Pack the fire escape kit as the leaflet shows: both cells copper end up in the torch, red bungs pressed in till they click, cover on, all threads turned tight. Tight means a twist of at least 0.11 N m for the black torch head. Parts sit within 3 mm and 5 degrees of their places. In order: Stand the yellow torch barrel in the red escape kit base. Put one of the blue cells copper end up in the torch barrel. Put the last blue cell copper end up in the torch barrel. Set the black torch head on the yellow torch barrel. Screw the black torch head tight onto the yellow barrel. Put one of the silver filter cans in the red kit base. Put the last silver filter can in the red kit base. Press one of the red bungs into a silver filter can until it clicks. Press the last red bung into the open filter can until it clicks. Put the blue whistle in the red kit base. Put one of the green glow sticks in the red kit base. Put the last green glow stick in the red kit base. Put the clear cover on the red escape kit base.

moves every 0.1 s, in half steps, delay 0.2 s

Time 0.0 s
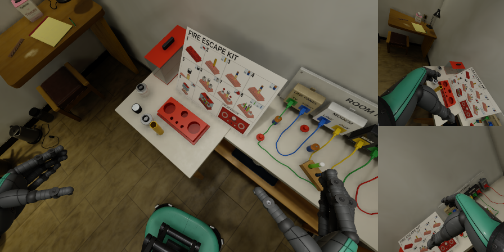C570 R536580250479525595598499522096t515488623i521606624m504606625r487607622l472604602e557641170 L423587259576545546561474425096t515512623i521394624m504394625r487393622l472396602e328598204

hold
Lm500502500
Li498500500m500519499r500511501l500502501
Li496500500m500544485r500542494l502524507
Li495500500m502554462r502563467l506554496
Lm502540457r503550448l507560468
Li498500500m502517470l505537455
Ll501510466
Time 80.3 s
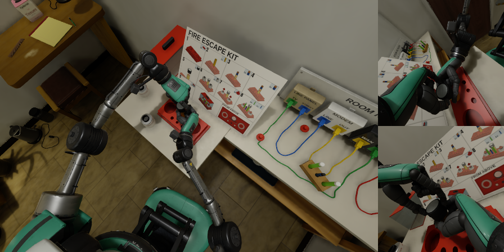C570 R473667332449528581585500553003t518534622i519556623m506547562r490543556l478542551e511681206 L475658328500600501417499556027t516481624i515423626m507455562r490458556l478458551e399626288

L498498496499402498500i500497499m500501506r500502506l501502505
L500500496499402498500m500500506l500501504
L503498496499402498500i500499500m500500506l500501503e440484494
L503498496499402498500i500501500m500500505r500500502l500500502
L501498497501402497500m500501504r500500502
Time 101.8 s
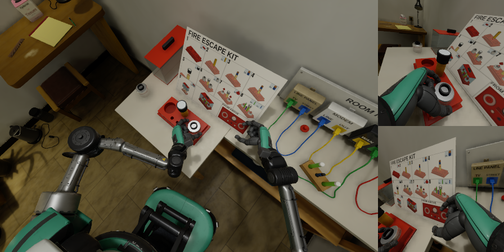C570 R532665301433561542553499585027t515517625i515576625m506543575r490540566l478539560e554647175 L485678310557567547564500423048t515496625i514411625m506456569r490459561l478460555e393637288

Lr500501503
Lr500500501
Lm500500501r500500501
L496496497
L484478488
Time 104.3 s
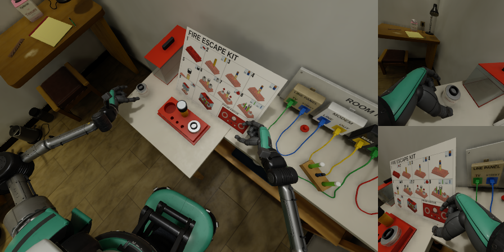C570 R532665301433561542553499585027t515517625i515576625m506543575r490540566l478539560e554647175 L412671356556563554570499428055t515500625i515405625m506456574r490460566l479461559e332629266

hold
L502500499
hold
L506506506
L514516517
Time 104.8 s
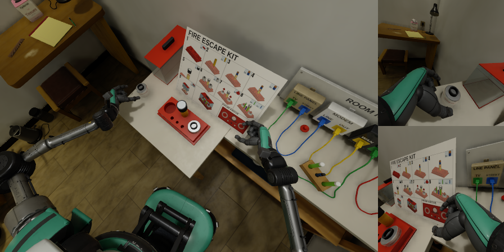C570 R532665301433561542553499585027t515517625i515576625m506543575r490540566l478539560e554647175 L412671356556563554570500428055t515500625i515405625m506456574r490460566l479461559e333629266

L523526526501500502500t500496500i500505500
L525530529
L523528526t500496500i500504500e531502527
L521524522t500496500i500504500e529502523
L518514515t501487500i501513500m500500498r500500498l500500498
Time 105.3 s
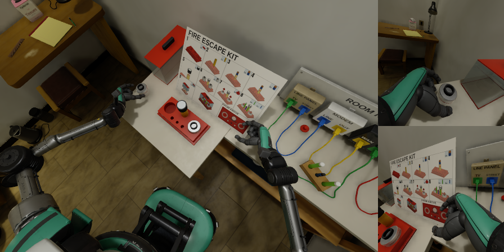C570 R532665301433561542553499585027t515517625i515576625m506543575r490540566l478539560e554648175 L417678362555563554570500428049t515497625i515410625m506456574r490460566l479461559e339631272

L507508505t500498500i500503500m499500500r501500500l501500500
Lt500503500i500496500m500500501r500500501l500500501
Li499492500m500500501r500500501
Lt500497500i500504500
Lt500497500i500504500
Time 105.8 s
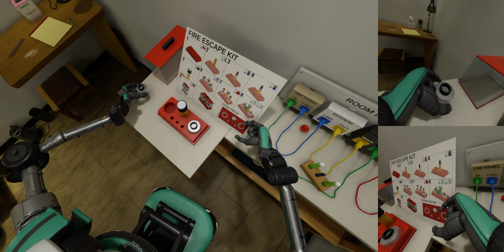C570 R532665301433561542553499585027t515517625i515576625m506543575r490540566l478539560e554647175 L419680364555563554570500428045t515494625i515412626m506456574r490460566l478461560e342632274

Lt500497500i500504500
Lt500497500i500504500
hold
Lt500497500i500505500
Lt500497500i500499500
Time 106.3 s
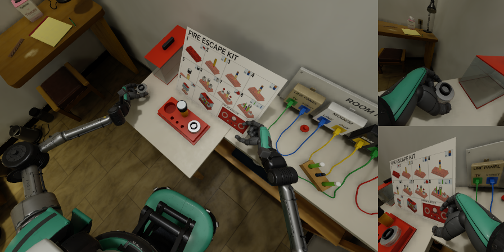C570 R532665301433561542553499585027t515517625i515576625m506543575r490540566l478539560e554647175 L419680364555563554570500428037t515489625i515418626m506456574r490460566l478461560e342632274

Lt500496500i500505500
Lt501485498i502516498m500500497r500500497l501499498
Lt502475495i503527494
Lt502472494i503529493m500500497r500500497l501500497
L500498500t502470494i503530493m500500497r500500497l501500498
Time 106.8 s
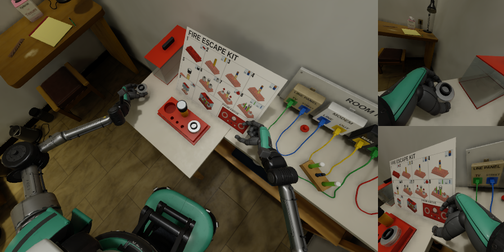C570 R532665301433561542553499585027t515517625i515576625m506543575r490540566l478539560e554647175 L419680364555563554570500428034t515487624i515421625m506456572r490460564l479460558e342632274

Lm500500497r500500497l501500498
Lm500500497r500500497l500500498
Lm500500497r500500497l500500498
R485500501498504501500 L502486499
R460500506498510501500 L504462498m500500497r500499497l500499498
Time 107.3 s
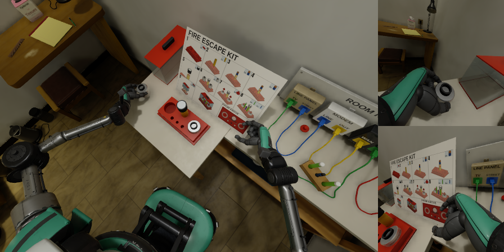C570 R532665301433561542553499585027t515517625i515576625m506543575r490540566l478539560e554647175 L419680364555563554570500428033t515487624i515421625m506456567r490460560l479460555e342632274

R433500511500514500500 L519448485500504500500
R411502517500518500500 L545456462500512500500m500500497l500499498
R399504519498522501500 L567470447500518500500
R397502520498524501500 L577480442500518500500m500499498r499499499l500499499
R408500519500522500500 L577482442500518500500e519494514
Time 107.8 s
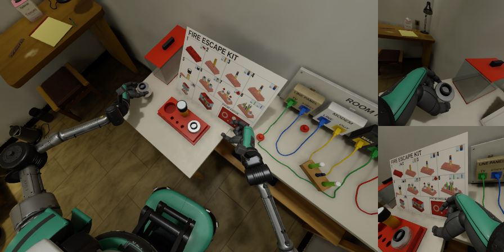C570 R514666304440562550565501576027t515517625i515576625m506543575r490540566l478539560e552651180 L428671357559563550564500424034t514487624i515421625m506456563r490459557l478459552e342630274

R422498515500518500500e472526552 L579484441500520500500e522492515
R448500510500512500500 L577482442500520500500r500498499l500500499e525496516
R477498504502506499500 L579482441500520500500e530500518
R496502500 L567494447500516500500e527500517
L550512461500512500500
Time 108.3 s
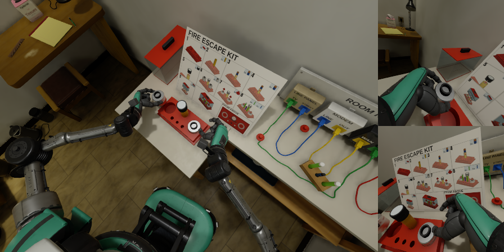C570 R498666308448562559575500566027t515517625i515576625m506543575r490540566l478539560e546657191 L449666342567563539550501414034t514487624i515422625m506455562r490457556l478458551e348629278

L528520480499508498500
L511510492t504469493
hold
hold
hold
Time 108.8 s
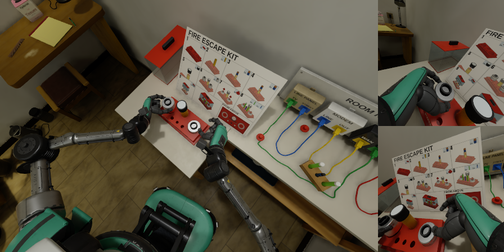C570 R498666308448562559575500566027t515517625i515576625m506543575r490540566l478539560e546658191 L456669336569563535545500411034t515487624i515421625m506455562r490457555l478458551e352630280

hold
L494502501502500499500
L490504503503500496500
R499498498 L494508501
L497508499
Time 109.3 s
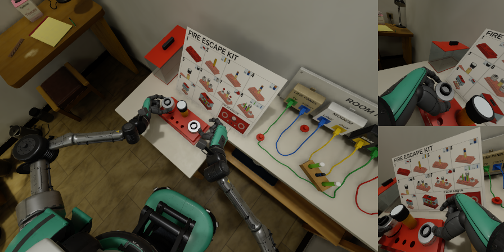C570 R498666308448562559575500566027t515517625i515576625m506543575r490540566l478539560e546658191 L455670336570562535545500411034t515487624i515421625m506455562r490457555l478458551e351631280

L499510498
L500508500
L500504500
hold
hold
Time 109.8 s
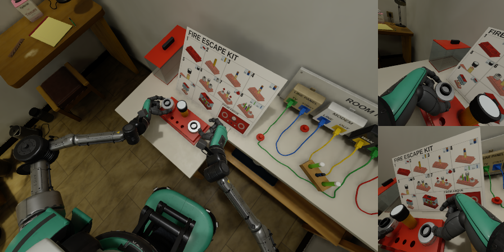C570 R498666308448562559575500566027t515517625i515576625m506543575r490540566l478539560e546658191 L455672336570562535545500411034t515487624i515421625m506455562r490457555l478458551e351632280

hold
hold
L499510498
L501520497
L501526497503500501500
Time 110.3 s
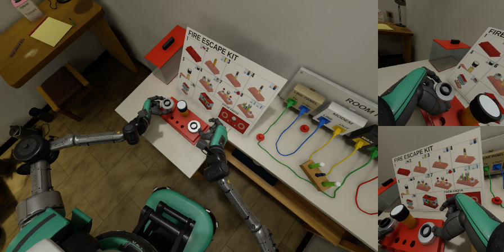C570 R498666308448562559575500566027t515517625i515576625m506543575r490540566l478539560e546658191 L455673336570562536545500411034t515487624i515421625m506455562r490457555l478458551e351632280

L502524499t502477496i503523495
L500516500t501492499i501508499
Lt500501500i500499500
Lt500501500i500499500
Lt500502500i500499500
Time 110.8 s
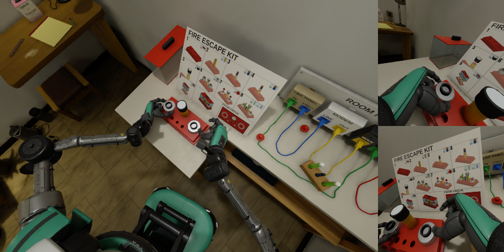C570 R498666308448562559575500566027t515517625i515576625m506543575r490540566l478539560e546658191 L456678336570561536545501411036t515488624i515420625m506455562r490457555l478458551e351634280

Lt500502500i500498500
Lt500506500i500495500m500501502r500501501l500501501
Lt500507500i500492500m500501506r500501502
Lt500505500i500495500r500502506l500501504
Lt500502500m500500506r500501504l501501504
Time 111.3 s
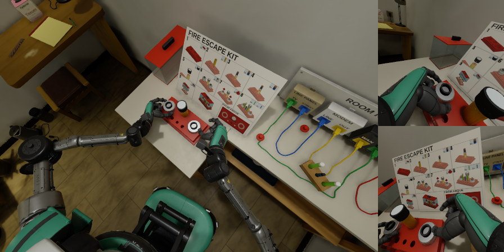C570 R498666308448562559575500566027t515517625i515576625m506543575r490540566l478539560e546658191 L455678336570561536545501411044t515494624i515413625m506456565r490457556l478459551e351634280

Lm500500506r500501506l501501506
Lt500499500m500500505r500501505
Lm500500503l501501504
Ll500500502
Lm500500501r500500501l500500501
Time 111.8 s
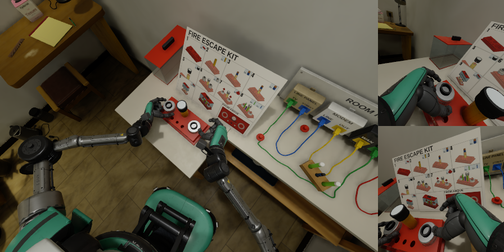C570 R498666308448562559575500566027t515517625i515576625m506543575r490540566l478539560e546658191 L455678336570561536545501411047t515495624i515411625m506456573r490460565l478461558e351634280

R504500498500502500500t500503500i500498500 L496496497
R526500493498508501500t500506500i500496500 L486484492
R552500487498518501500 L472468486t500498500i500502500
R576498481497526499500t500505500i500496500 L454460491500506500500t500492500i500508500e447474470
R590498476497530499500i500496500 L438460504500516500500t500489500i500512500
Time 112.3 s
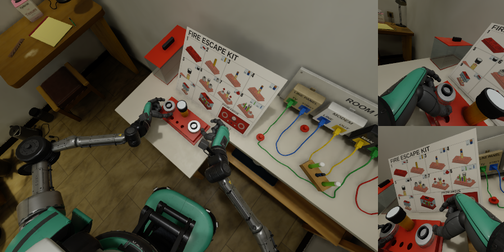C570 R504666307451562562579501561021t515522625i516573625m506543575r490540566l478539560e547658188 L452675335570561536545501411046t515495624i515412625m506456574r490460566l478461559e348633278

R596498475497532499500e516484466 L435474522499524498500t500498500i500502500
R598500476497534499500t500504499i500497500m500500499e515484469 L435486536497530499500t501489499i501510499m500500498r500500499l501500499
R599498478497534499500t501514496i501488497m500500497r500500497l501501498e512486473 L434494543498532501500t500498500i500503500m500501500r500500501l501500500
R598502478497534499500t500502500i500499500m500500499r500500499l501500500e509490479 L436496542500532500500t500497500m500500501r500500501
R588498482497532499500t500507498i500493498m500500499r500500499l500500499 L441494537500530500500t500494499i500507499m500500501r500500499
